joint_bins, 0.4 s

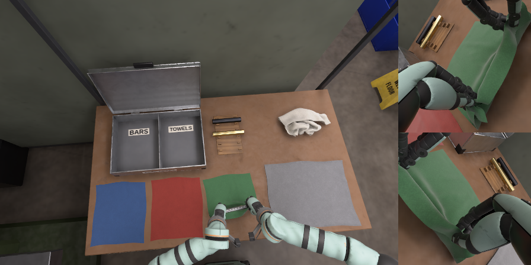R joints 97 47 -95 97 -132 62 -129, 556 -72 906, -10 -3 -99, 96 27 -11, 0, tips 13 34 103, 18 46 105, 4 45 105. L joints 68 37 -54 98 75 -97 81, 541 57 906, -10 3 -99, -96 27 11, 0, tips 13 -42 104, 20 -46 107, 3 -41 107. Torso joints 234. Base. Camera 540 143 1891, 34 -3 -94, -8 -100 0

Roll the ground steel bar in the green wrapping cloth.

129 110 128 84 173 133 79 0 128 128 128 128 128 128 128 128 128 140 115 128 86 151 124 112 0 128 128 128 128 128 128 128 128 128 128 128 128 128
